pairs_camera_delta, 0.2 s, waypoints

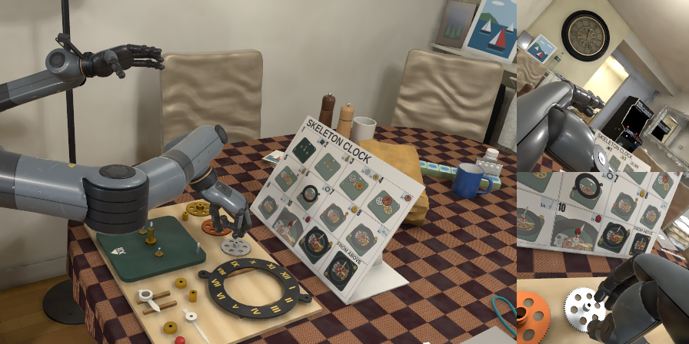R -70 132 1229, -10 85 52, 98 16 -8, 23, tips 17 27 124, 25 67 125, 6 67 125, -13 40 67. L -297 -270 1323, 75 39 -53, -66 52 -54, 96, tips 17 13 122, 29 -106 123, 6 -107 125, -18 -107 121. Base. Camera 736, 11 -89 -44

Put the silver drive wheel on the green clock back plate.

R: position x=+17 y=+9 z=+9 rotation rx=-2.2 ry=-4.6 rz=-2.0 grip=+1 thumb thumb_x=+0 thumb_y=+0 thumb_z=+0 index index_x=+0 index_y=+0 index_z=+0 middle middle_x=+0 middle_y=-1 middle_z=+0 ring ring_x=+0 ring_y=+0 ring_z=-1 | L: position x=+0 y=+0 z=+0 | base forward=+0 left=+0 turn_left=+0.0
